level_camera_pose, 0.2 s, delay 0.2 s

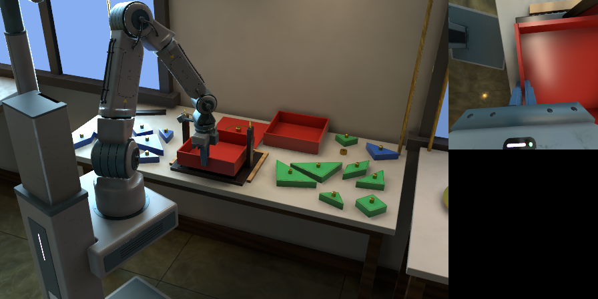R -64 872 1426, 0 100 -1, 37 1 93, 6. Base. Camera 939, 0 50 87, 100 0 0
R484718606500600499537501593006 B500500500

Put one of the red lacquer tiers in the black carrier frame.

R483718607501600501537499593000
